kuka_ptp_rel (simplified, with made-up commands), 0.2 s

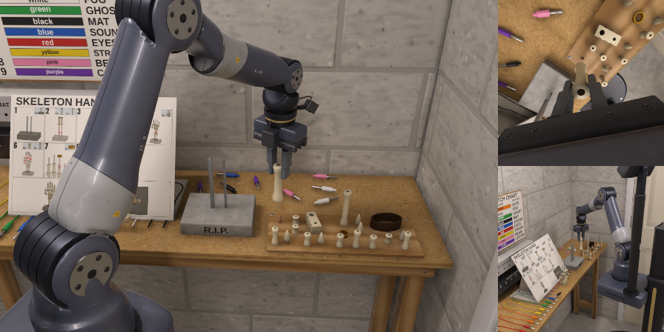R joints 22 40 75 0 66 -1, 528 -187 152, 0 0 -100, -36 -93 0, 25. Torso joints 508. Base. Camera -329 -404 674, 82 28 -50, 31 -95 -1

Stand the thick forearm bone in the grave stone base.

PTP_REL {A1 -1.84, A2 -4.08, A3 -1.21, A4 -0.06, A5 5.17, A6 3.93}
GRIP(0.1)
